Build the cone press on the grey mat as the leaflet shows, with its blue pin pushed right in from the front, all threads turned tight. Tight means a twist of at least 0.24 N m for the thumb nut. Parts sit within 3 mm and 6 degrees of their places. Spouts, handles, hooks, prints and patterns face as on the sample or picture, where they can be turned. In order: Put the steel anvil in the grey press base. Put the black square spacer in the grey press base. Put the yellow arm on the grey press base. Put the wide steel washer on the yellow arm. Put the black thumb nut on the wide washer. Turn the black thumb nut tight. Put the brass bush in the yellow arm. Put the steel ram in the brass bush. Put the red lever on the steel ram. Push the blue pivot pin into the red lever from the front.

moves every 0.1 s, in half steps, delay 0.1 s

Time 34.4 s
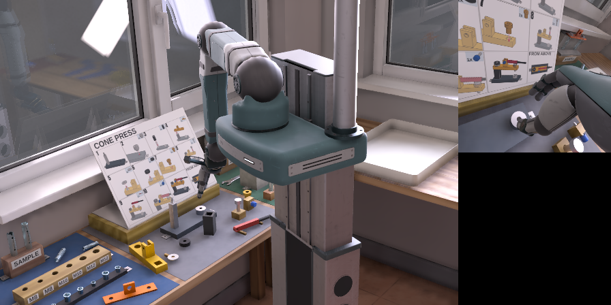C523 R465745743470595501507501600048t515515624i524578625m506579625e486609704

hold
hold
B498500500
B491500500
B482500500
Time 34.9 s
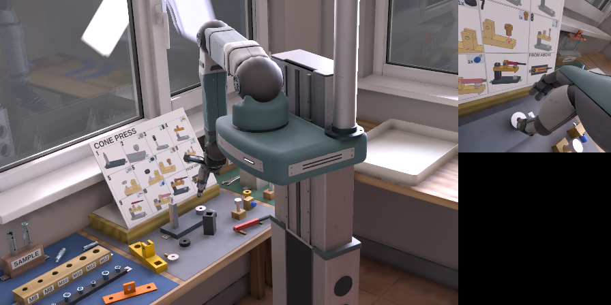C523 R465745743470595501507501600048t515515624i524578625m506579625e487608705

B473500500
B464500500
B455500500
B449500500
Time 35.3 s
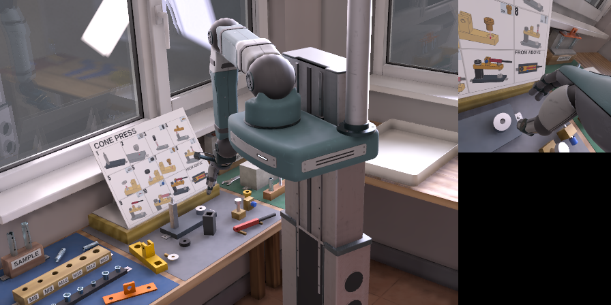C523 R477745749470595501507501600048t515515624i524578625m506579625e500608712

B443500500
B438500500
B434500500
B432500500
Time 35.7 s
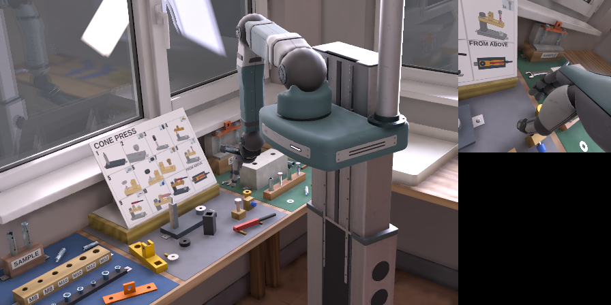C523 R499745762470595501507501600048t515515624i524578625m506579625e523608725

B432500500
B432500500
B434500500
B436500500
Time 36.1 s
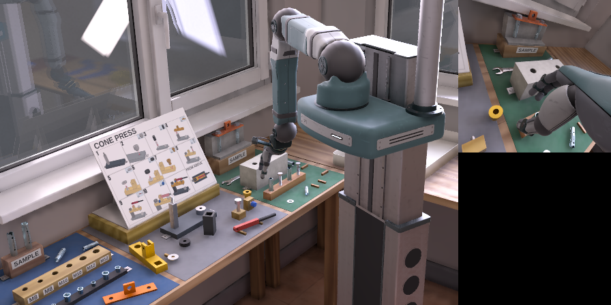C523 R522745774470595501507501600048t515515624i524578625m506579625e543608736

B441500500
B446500500
B454500500
B461500500
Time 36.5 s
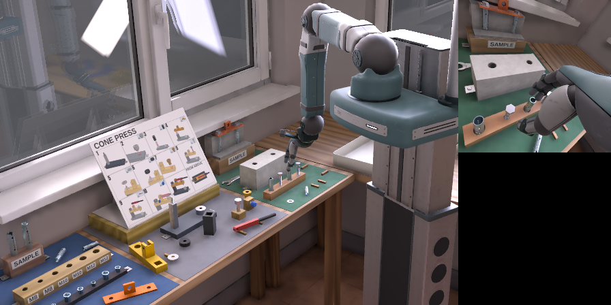C523 R547745789469595501507501600048t515515624i524578625m506579625e570608751

B469500500
B478500500
B487500500
hold
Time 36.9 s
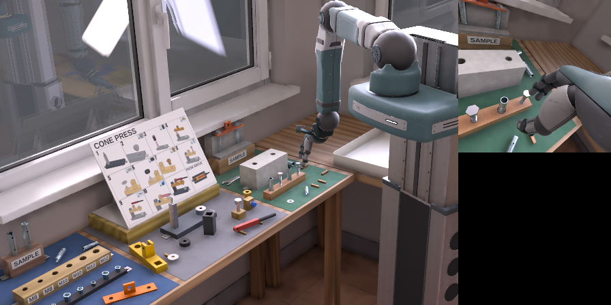C523 R558745795469595501507501600048t515515624i524578625m506579625e579608756

hold
hold
hold
hold
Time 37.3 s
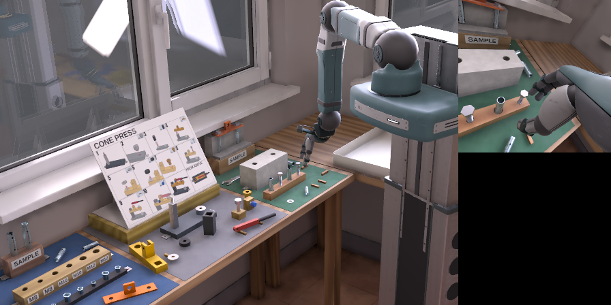C523 R558745795470595501507501600048t515515624i524578625m506579625e579608756

R491500492501496498500t500498500i500502500m500502500
R479500481501492498500
R462500467500484496500
R444500452501476494500
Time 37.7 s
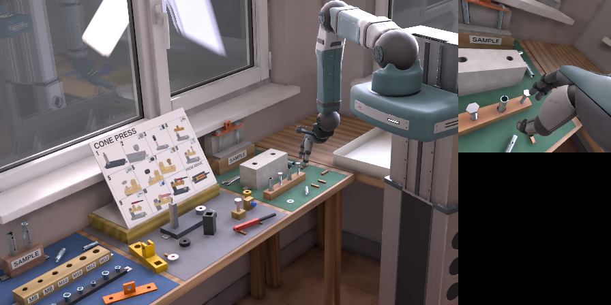C523 R555745792471596500502501600051t515514624i524580625m506580625e575607755

R434500442502470492500
R428500436502468492500
R426500435502466492500
R426500437504466493500
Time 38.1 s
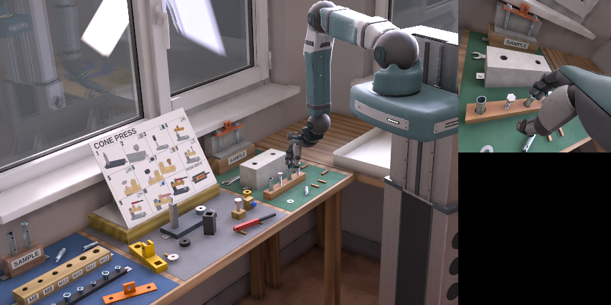C523 R542745779477597496480500598052t515513624i524580625m506580625e564607749

R426500437504466493500
R426500435504468493500
R426500435504468493500
R426502435504466493500
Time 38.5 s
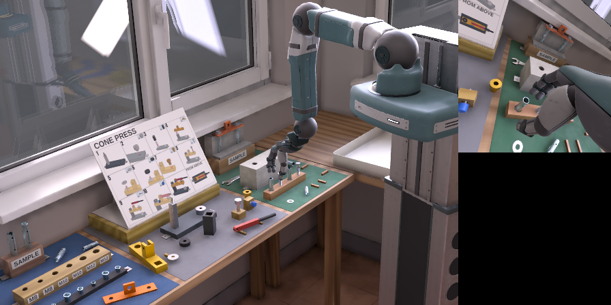C523 R527745766484599494456498590052t515513624i524580625m506580625e552606740

R426502435504466493500
R427500433504468493500
R427500433505468496500
R427500433506468494500
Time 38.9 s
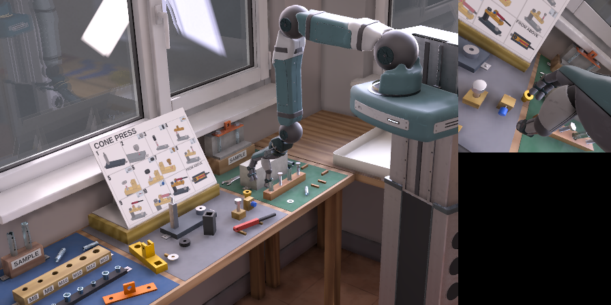C523 R511745752491599495434498576052t515513624i524580625m506580625e541606730

R427500433506466494500
R426500432506468494500
R425502430506468494500
R425500430507468495500
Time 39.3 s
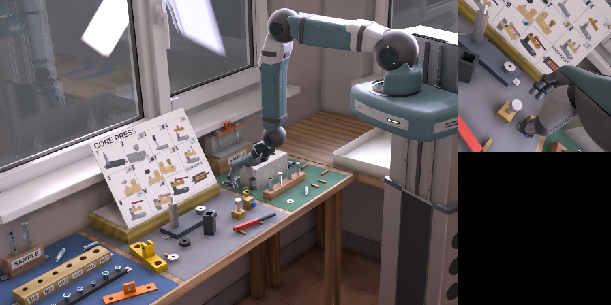C523 R498745740496600497420499559052t515513624i524580625m506580625e535606721

R425500430506468497500
R426502428506468497500
R428506432506470497500
R437508441506474497500
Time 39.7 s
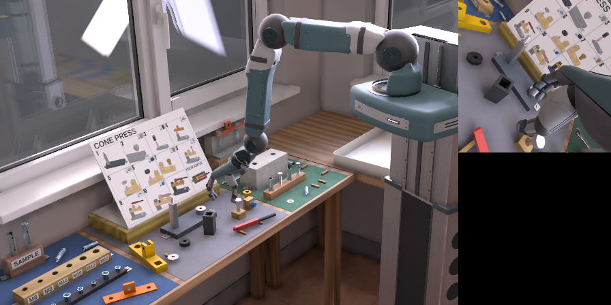C523 R482746725500600502407499538052t515513624i524580625m506580625e528608709

R458512457504482498500
R477514475503490499500
R491510488
hold
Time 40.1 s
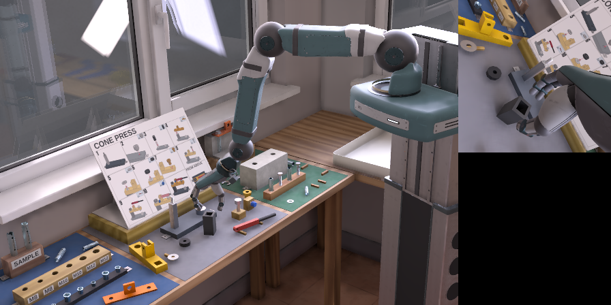C523 R472749716502600506403500523052t515513624i524580625m506580625e525612702

hold
hold
R500506500
R499516502
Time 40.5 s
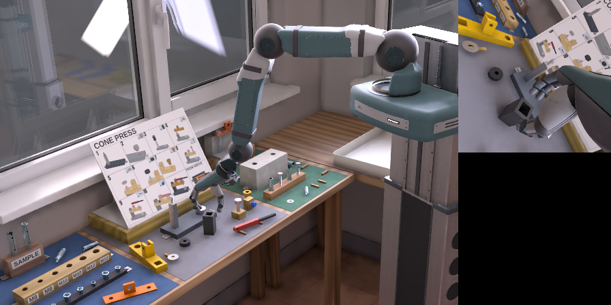C523 R472749716501600506403500524052t515513624i524580625m506580625e525612702

R499526502
R500532500
R500526500
R500518500
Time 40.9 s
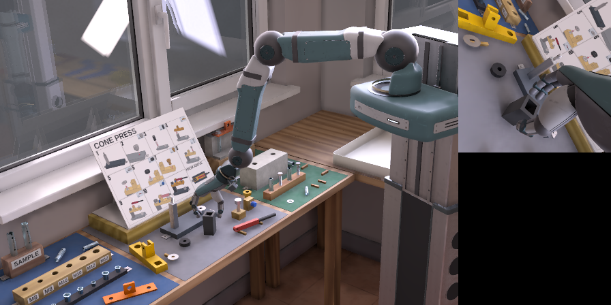C523 R472755716501600506403500524052t515513624i524580625m506580625e525618702

R500508500
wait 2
R500500500
Rt500505500i500495500m500495500
hold
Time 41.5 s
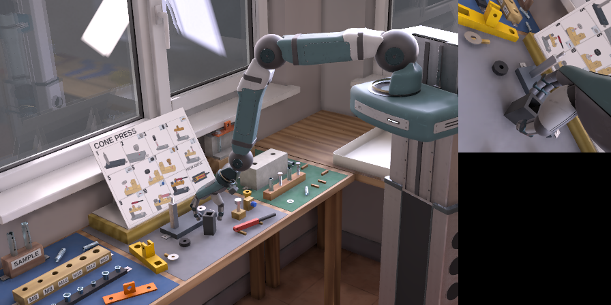C523 R472756716501600506403500524052t515513624i524580625m506580625e525620702

Rt500505500i500495500m500495500
Rt500504500i500495500m500495500
Rt500504500i500495500m500496500
Rt500504500i500495500m500495500
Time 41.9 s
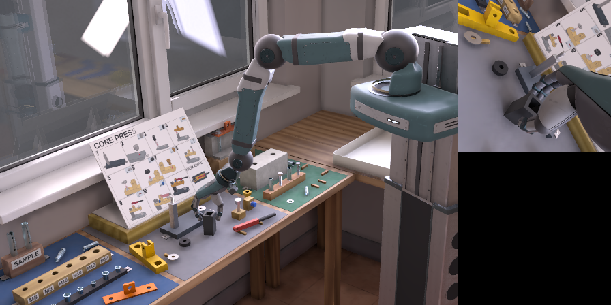C523 R472757716501600506403500524040t515519624i524574626m506574625e525620702

Rt500504500i500494500m500496500
Rt500504500i500494500m500496500
Rt500499500i500497500m500495500
Rt500501500m501500500
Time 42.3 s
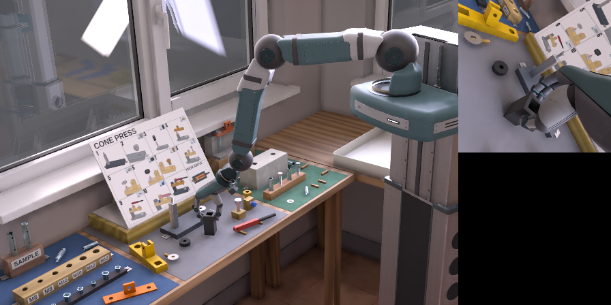C523 R472756716501600506403500524031t515522624i524568626m506569625e525620702

Rt500507499i499497499m500499499
Rt501513498i499495499m500497499
R500498500t501515497i499493498m499495498
R500488500t501513497
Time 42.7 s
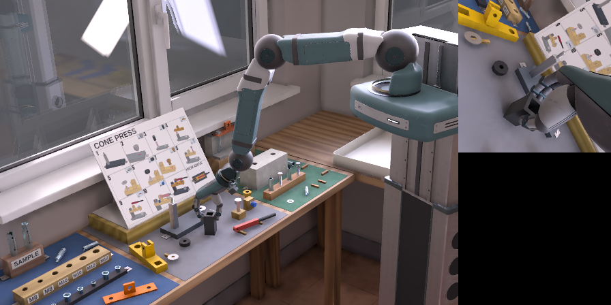C523 R472756716501600506403500524030t515523624i524568626m507568625e525619702

R502476504t501514497i499491498m500493498
R514458515500504500500
R530444528500508500500
R546440545500512500500
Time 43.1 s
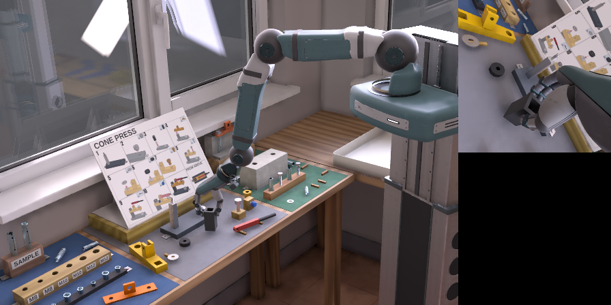C523 R473751718501600506403500525029t515523624i524567626m507568625e525614703

R556444555500516500500
R561450562500518500500
R563454563501518498500
R565454564499518497500
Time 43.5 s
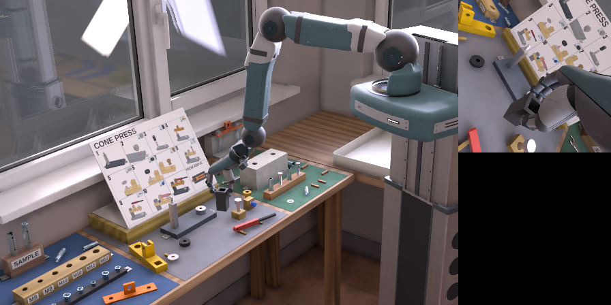C523 R486738730501600506407499537029t515523624i524567626m507568625e532598713

R565454567500520500500
R565454567500520500500
R566454565501520498500
R566456565501520498500
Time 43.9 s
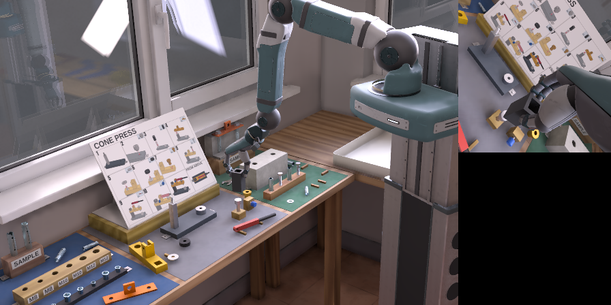C523 R500728744502600505413499550029t515523624i524567626m507568625e541587722

R565456567500520500500
R561464562500520500500
R556474555501518498500
R540490539501512498500
